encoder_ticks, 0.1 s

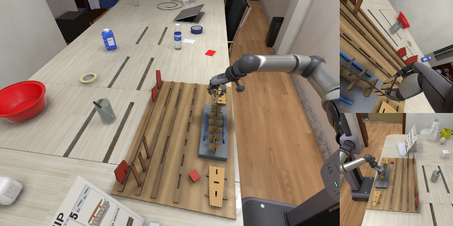R joints 152 96 38 121 -116 -75 38, 445 -357 162, -2 -8 -100, 98 -20 0, 18, tips 13 19 104, 12 60 105, 5 37 53, -9 36 47. Torso joints 690. Base. Camera 495 294 711, 17 -67 -73, -98 -20 -5
3781,3145,2482,3421,728,1191,2475,18,13,19,104,12,60,105,5,37,53,-9,36,47,690,0,0,2048

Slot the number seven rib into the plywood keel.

3788,3235,2528,3395,776,1190,2266,3,14,28,102,14,49,103,5,37,53,-8,37,46,690,0,0,2048
